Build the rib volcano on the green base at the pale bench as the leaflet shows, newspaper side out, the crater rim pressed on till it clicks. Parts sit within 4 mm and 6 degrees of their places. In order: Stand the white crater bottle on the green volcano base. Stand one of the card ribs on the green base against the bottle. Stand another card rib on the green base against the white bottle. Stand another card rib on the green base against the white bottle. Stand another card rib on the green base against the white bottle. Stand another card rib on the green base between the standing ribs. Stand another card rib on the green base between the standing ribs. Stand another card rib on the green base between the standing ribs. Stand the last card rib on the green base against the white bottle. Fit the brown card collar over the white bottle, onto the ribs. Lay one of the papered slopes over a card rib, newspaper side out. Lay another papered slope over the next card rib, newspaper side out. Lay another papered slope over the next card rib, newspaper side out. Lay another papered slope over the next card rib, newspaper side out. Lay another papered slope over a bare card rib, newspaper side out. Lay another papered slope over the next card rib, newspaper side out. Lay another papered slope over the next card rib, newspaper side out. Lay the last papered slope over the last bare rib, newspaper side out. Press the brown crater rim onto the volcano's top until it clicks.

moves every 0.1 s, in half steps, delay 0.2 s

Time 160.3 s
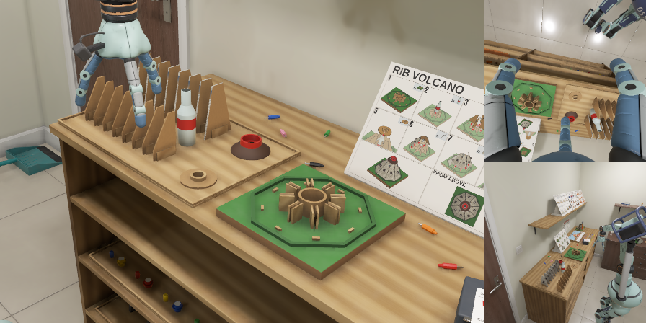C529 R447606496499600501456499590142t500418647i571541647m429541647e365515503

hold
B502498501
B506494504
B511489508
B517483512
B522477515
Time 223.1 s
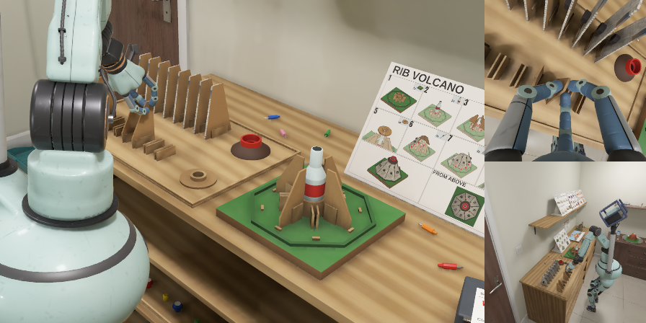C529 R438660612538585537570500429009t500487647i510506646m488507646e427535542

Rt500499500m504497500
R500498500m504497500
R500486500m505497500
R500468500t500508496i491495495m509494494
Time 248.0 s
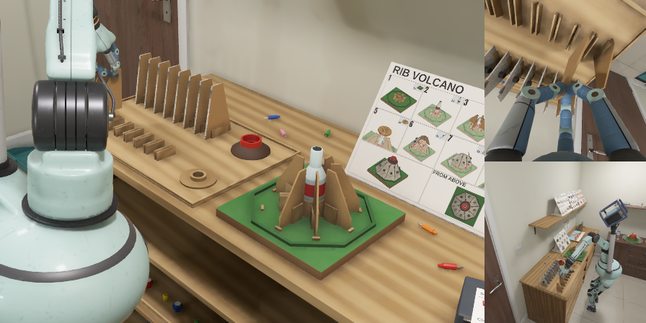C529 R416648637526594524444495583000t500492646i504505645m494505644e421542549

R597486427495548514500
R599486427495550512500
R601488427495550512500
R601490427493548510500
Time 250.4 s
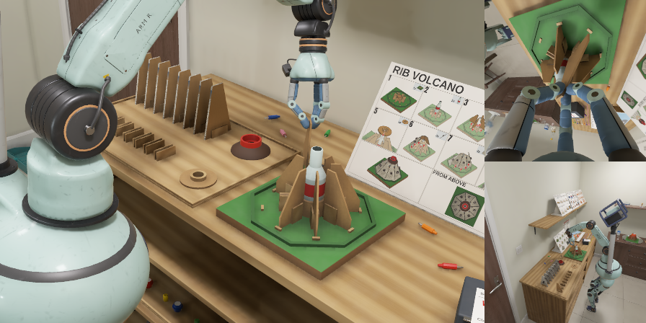C529 R539639543499592461600501500000t500492646i504505645m494505644e479539521

R500506500
hold
hold
hold
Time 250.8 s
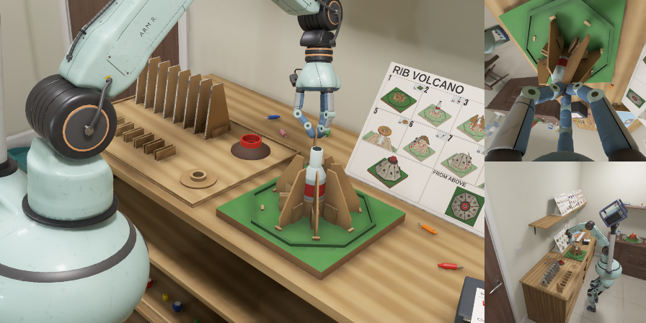C529 R540642542500592460600500499000t500492646i504505645m494505644e480540522

R498508504498494502500
R494518506494490502500
R496522506494492500500
R500522502
R500522498
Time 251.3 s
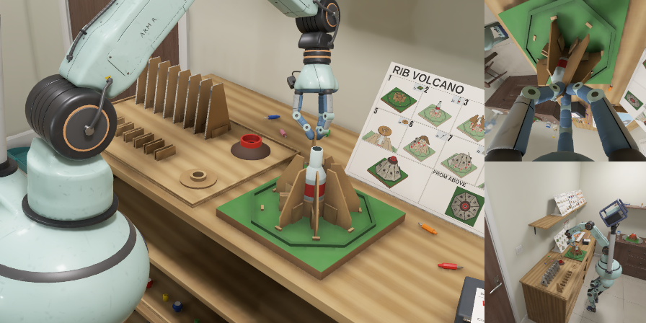C529 R539645543501590457600501503000t500492646i504505645m494505644e481542524

R498524496498500502500
R498526496
R500524498500500500500
R500524500
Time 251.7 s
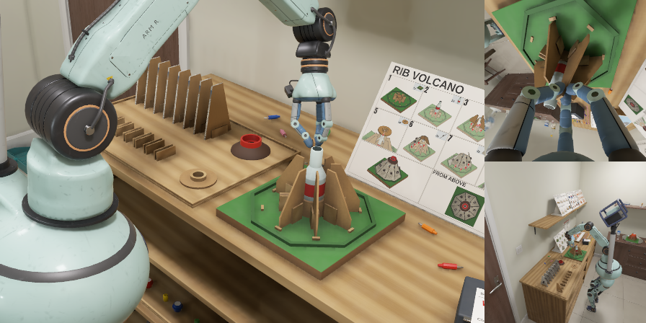C529 R539650542501590456600501504000t500492646i503505645m494505644e482544526

R500522500
R500518498502500500500
R500514496504500500500
hold
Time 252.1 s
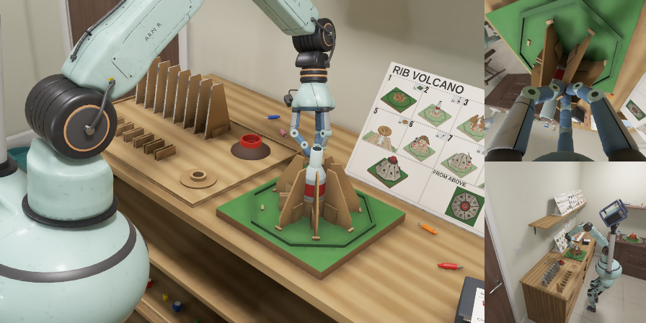C529 R539655542501590456600501504000t500492645i503505645m494505644e484546526

R500502500502500500500
hold
hold
Rt500519488i478485481m522487483
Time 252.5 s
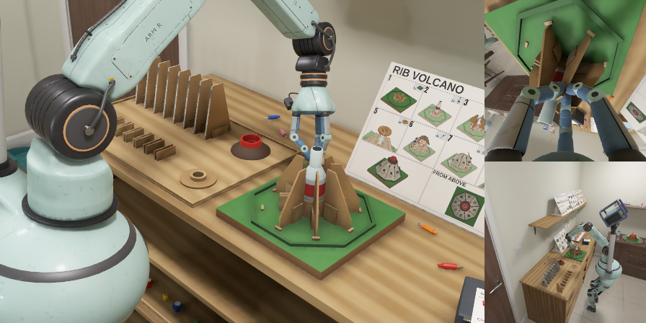C529 R539656542501591458600501504000t500491646i504505646m494505644e484546526

R500500502t500501500i499500500m501500500
Rt500498500i502501500m498501500
R500496504t500496500i503501500m497502500
R499480508t500490499i511505499m492504500
R497460514t500488500i513505500m492503501
R484446521502494502500t500493500m493503501
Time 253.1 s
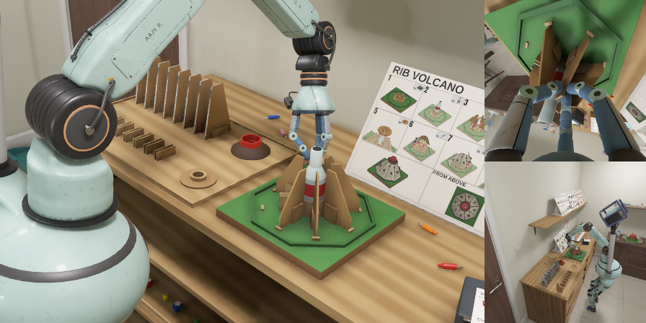C529 R539654543501591458600501504009t500486646i508508646m490508645e483545526

R468442528504486504500t500498501i506501501m495502501
R443448544508474507500m497501501
R420460561511464509500
R405474569513458509500
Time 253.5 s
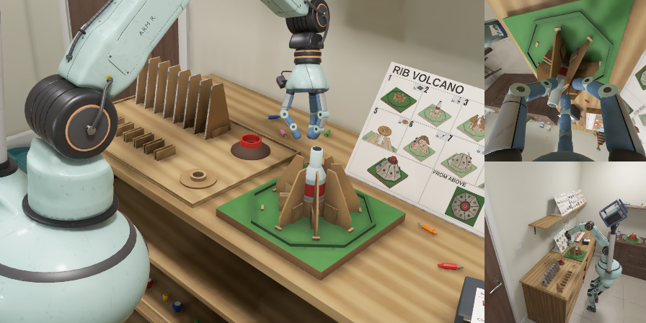C529 R534643548503592460599502512026t500479646i518511646m483511646e478540525

R400484575513456511500
R398490575511456509500
R398494577512454507500
R396498577512452507500
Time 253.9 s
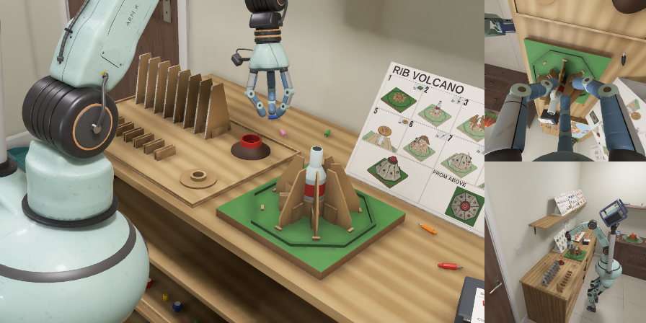C529 R510638566509596472588506547026t500479647i519511647m482511646e462530524

R396500577512452507500
R396504577512452505500
R396506577512452501500
R396506577510452499500
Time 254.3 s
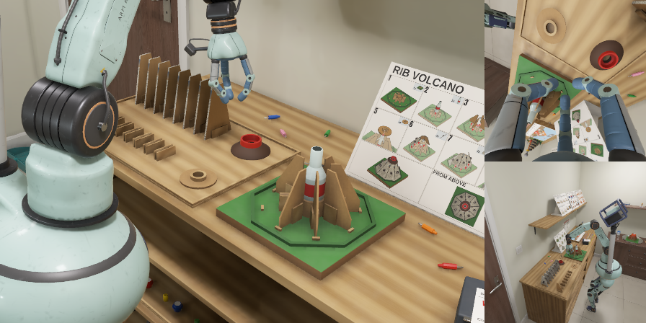C529 R488638584513598484565503576026t500479647i519511647m482511646e452528527

R396504579508452499500
R398506579508452499500
R398508577508452497500
R396508577508452495500
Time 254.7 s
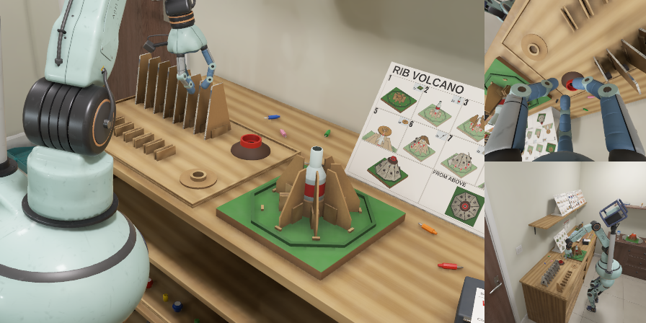C529 R465639601519598496532497595026t500479647i519511647m482511646e443529532

R396508575507452492500
R396506577507452490500
R398508577507452490500
R398510577505452488500
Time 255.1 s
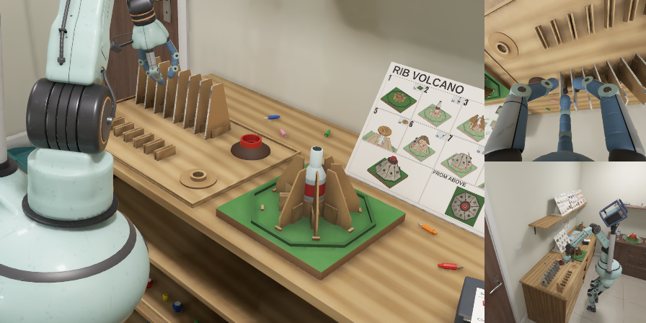C529 R446641616523597507500493600026t500479647i519511647m482511646e436532538

R396510575505454486500
R398510575505456484500
R400512575505456484500
R405514569503458484500
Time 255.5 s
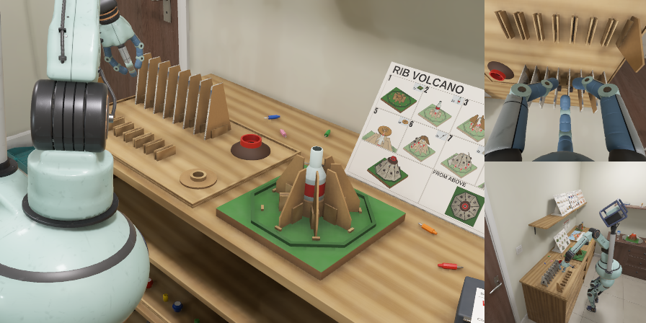C529 R420643636529594521460492591026t500479647i519511647m482511646e421542549

R413516564503460484500
R428520553503468484500
R443524544503476488500
R468530526502486494500
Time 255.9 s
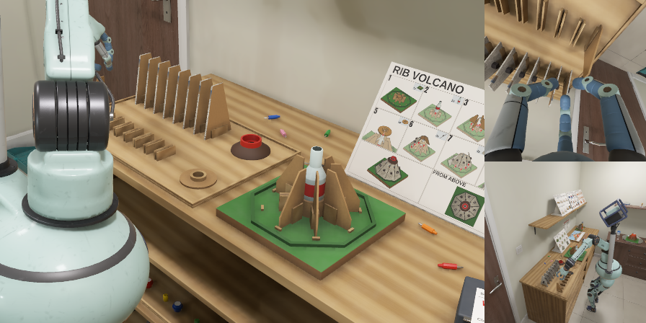C529 R401646650532590531435498576026t500479647i519511647m482511646e409554557

R491534509502494498500
R502522502
hold
hold
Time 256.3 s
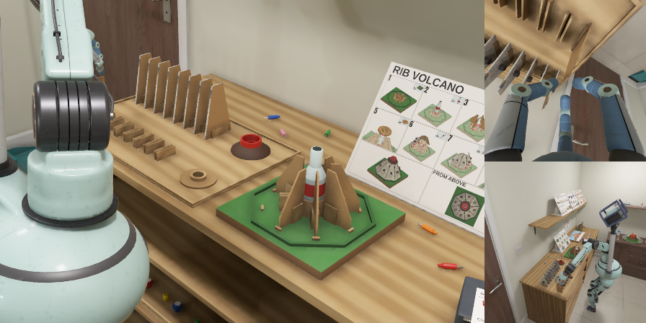C529 R397652654533588533430499571026t500479647i519511647m482511646e406560559

hold
hold
R498514500t500505500i496497500m504498500
R498528500498500498500
R498532500t500505500i496497500m504497500
